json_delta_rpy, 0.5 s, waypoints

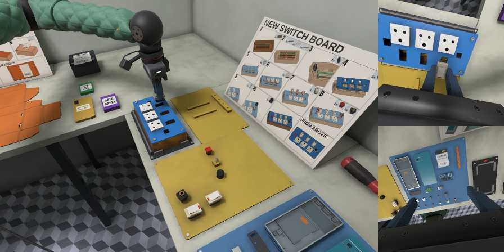R 702 -313 234, 0 0 -100, 0 -100 0, 110. L 603 355 94, 0 0 -100, 4 100 0, 21. Base. Camera 459 -242 489, 28 69 -67, 90 -42 -6

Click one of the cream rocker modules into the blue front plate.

{"right": {"position": {"x": 1.3, "y": -0.5, "z": -1.1}}, "left": {"position": {"x": -2.0, "y": 6.2, "z": -16.3}, "rotation": {"roll": 0.0, "pitch": 0.1, "yaw": 2.0}, "grip": 0.00}}
